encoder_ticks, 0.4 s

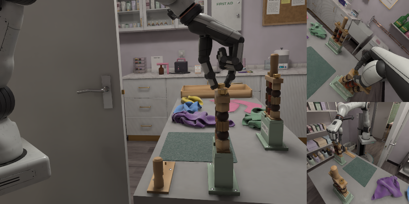R joints 47 18 83 -6 47 -23, 564 -479 1084, 2 -2 -100, 77 -64 3, 7, tips 17 46 177, 26 85 178, 10 64 99, -14 59 88, -30 58 80. Torso joints 465. Base. Camera -71 -904 1187, 65 74 -20, 74 -67 -5
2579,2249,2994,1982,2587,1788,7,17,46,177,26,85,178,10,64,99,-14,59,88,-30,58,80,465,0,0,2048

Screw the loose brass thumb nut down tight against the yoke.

2579,2248,2995,1982,2587,1789,12,21,42,177,22,90,179,10,64,99,-14,59,88,-30,58,80,465,0,0,2048
